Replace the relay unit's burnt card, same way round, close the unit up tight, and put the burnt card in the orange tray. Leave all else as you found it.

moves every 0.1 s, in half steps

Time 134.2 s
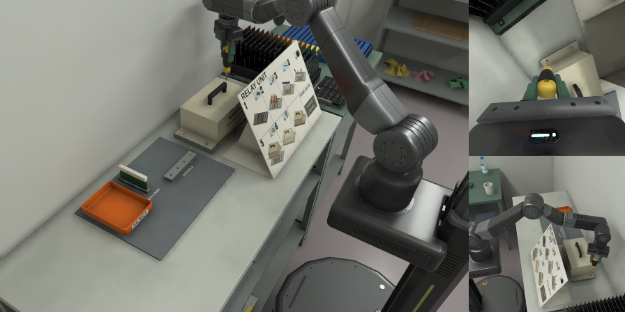C542 R505687586500600500566500425031e554603511

R499502498498392501500
R499502498498392501500
R499502498498392501500
R499502496500390500500
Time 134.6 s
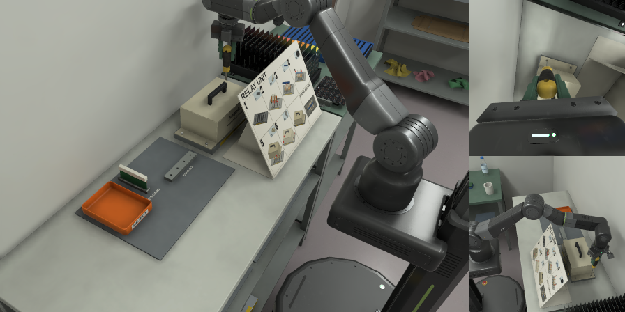C542 R505687586500600500600500494031e554604511

R499502496500390500500
R499502496498392501500
R500502496498392501500
R500502496498392501500
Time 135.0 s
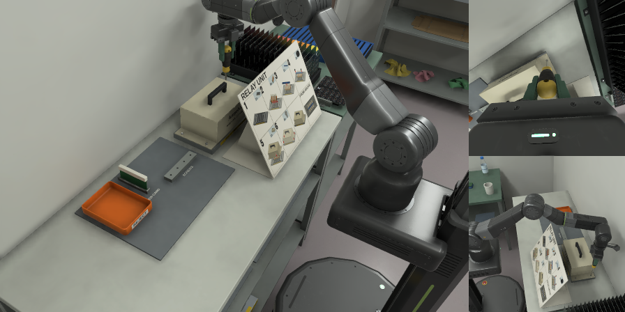C542 R505687586500600500574500567031e554604511

R500502494500390500500
R500502494500390500500
R502502495498392501500
R502502495498392501500
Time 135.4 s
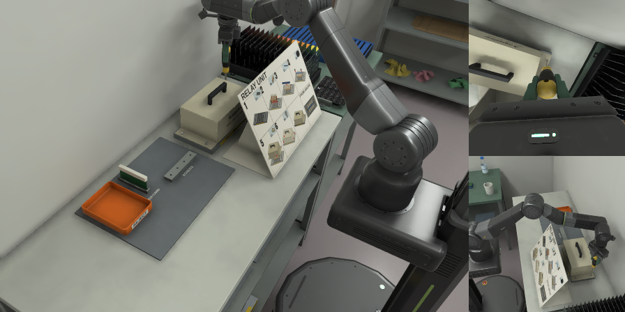C542 R504687585500600500503500600031e554604511

R502502495498392501500
R502502495500392500500
R502502495500392500500
R503502497500390500500
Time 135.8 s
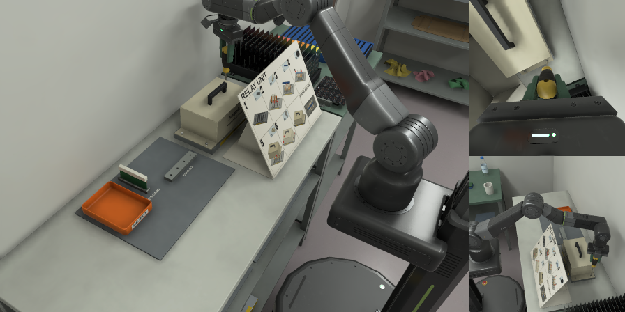C542 R505687585500600501431500572031e554603510

R503502497498390501500
R503502497498392501500
R503502497500392500500
R503502497500392500500
